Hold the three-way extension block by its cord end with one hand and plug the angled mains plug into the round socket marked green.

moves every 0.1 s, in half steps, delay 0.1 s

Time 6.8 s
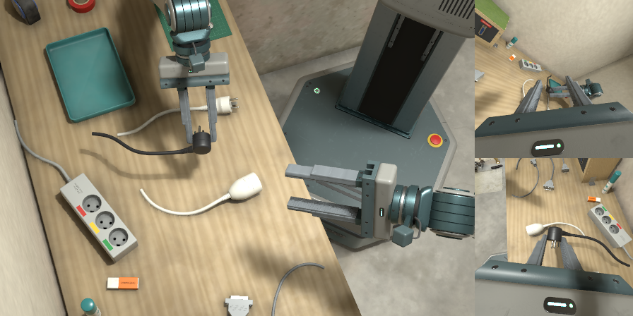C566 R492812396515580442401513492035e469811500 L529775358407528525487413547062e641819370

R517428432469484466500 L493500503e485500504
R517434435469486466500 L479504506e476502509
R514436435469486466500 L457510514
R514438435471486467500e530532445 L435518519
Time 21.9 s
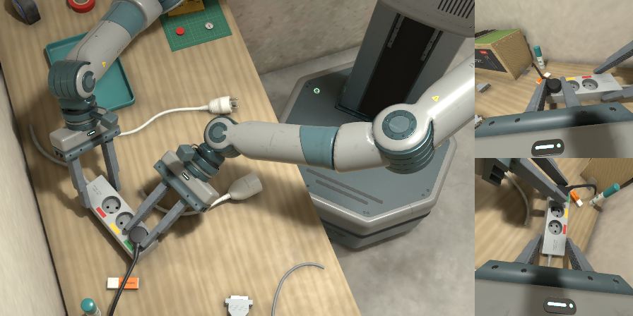C566 R440842376514582445428470438064e468809487 L460835353435543437431502572036e581773382

hold
L504500502
R503502503501498502518 L504504502503500503521e497502505
hold
L504504502
hold
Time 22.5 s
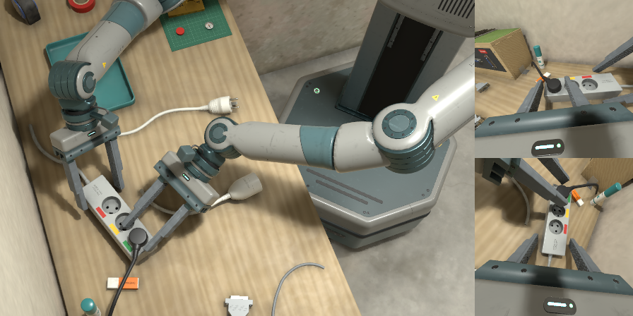C566 R440843377514582445428470437082e468809487 L460835353435543437431500572057e581772382

L505498503500500500505
L512488508
R504494502500500500503 L519472518500500500506
R502484506 L535446534
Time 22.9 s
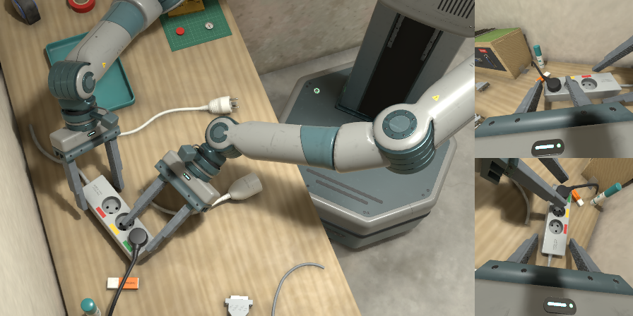C566 R440843377514583445428470437084e468809487 L460835353435543437431500572068e581772381

R500470513500500500504 L549420545
R496442521 L559404557500500500503
R494418531 L563400559e524430457
R493402536 L553416552e517438471
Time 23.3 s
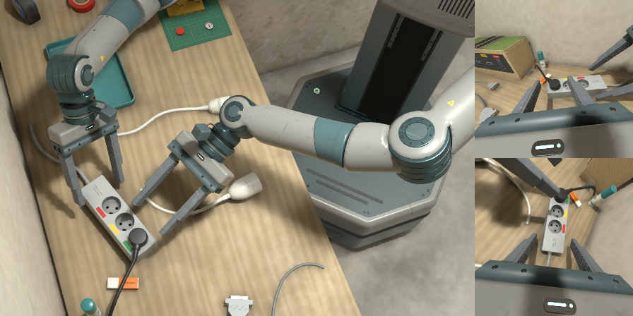C566 R439835379514582445428470437089e466806489 L469821362435543438431500572071e586762372

R493400539 L540436537
R494414533 L523464522
R496436524500500500500e484478505 L513482510
R499462514
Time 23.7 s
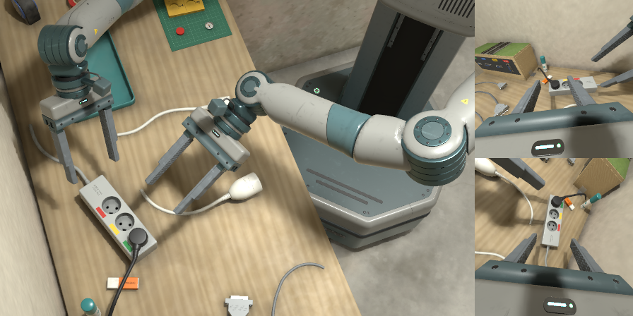C566 R438821385513583445428470437089e462799493 L474813366435543438431500572071e588756370

hold
hold
hold
hold
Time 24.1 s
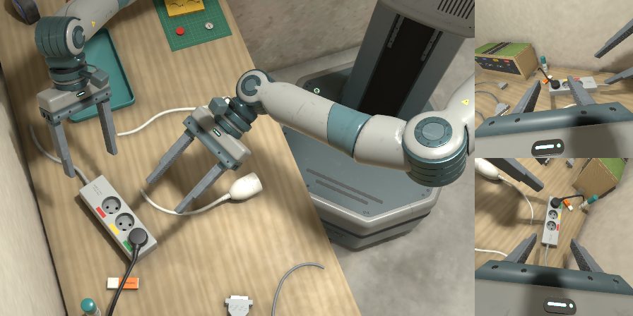C566 R437819385514583445428470437089e461799493 L474813366435543438431500572071e588756369

hold
hold
hold
hold
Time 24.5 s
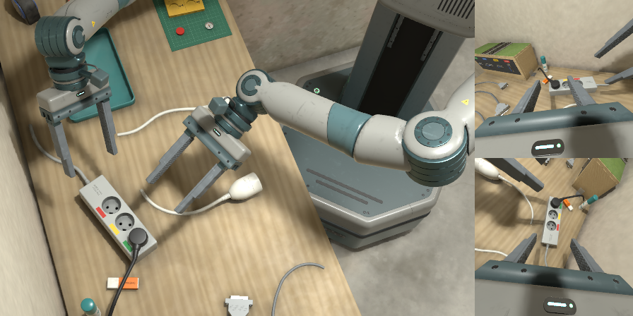C566 R437819386514583445428470437089e461799493 L474813366435543438431500572071e588756369

hold
hold
hold
hold
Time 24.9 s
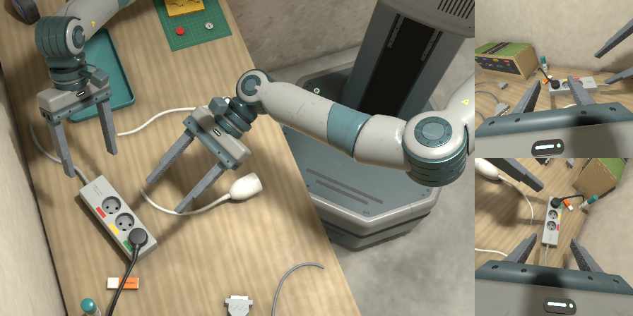C566 R437819386514583445428470437089e461799493 L474813366435543438431500572071e588756369

done
